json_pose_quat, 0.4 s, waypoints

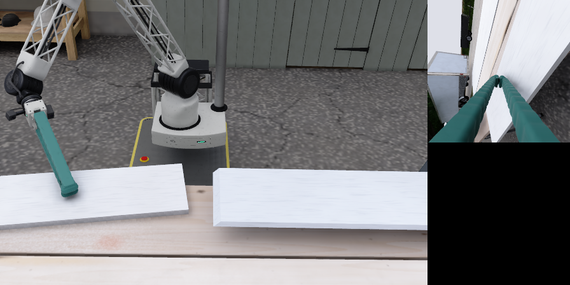R 922 -283 801, 77 49 -41, -35 -23 -91, 0. Camera 1906 114 1655, -82 3 -57, 1 100 3
{"arm": {"position": [0.922, -0.283, 0.801], "rotation": [0.474, -0.739, 0.401, -0.261], "gripper": 0.000}}

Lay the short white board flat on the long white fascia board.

{"arm": {"position": [0.877, -0.283, 0.795], "rotation": [0.471, -0.741, 0.403, -0.256]}}
